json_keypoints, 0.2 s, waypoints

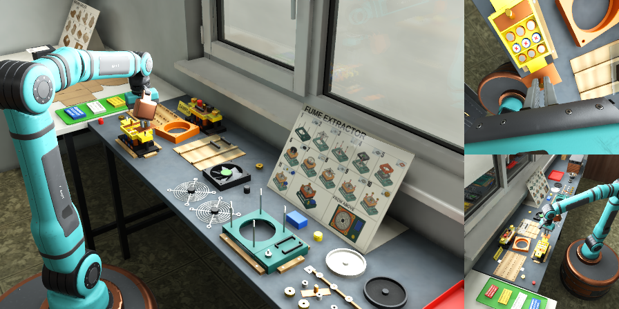R 379 410 129, 1 -1 -100, 100 8 1, 10. Base. Camera 180 -1197 894, 27 83 -49, 95 -32 -2
{"arm": {"points": [378.6, 410.4, 248.6, 364.3, 408.4, 128.5, 394.2, 410.9, 128.7]}, "base": [0.0, 0.0, 0.000]}

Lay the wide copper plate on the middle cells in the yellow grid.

{"arm": {"points": [359.3, 477.0, 237.1, 349.4, 476.8, 117.1, 369.4, 477.2, 117.1]}, "base": [-0.1, 0.1, 0.000]}
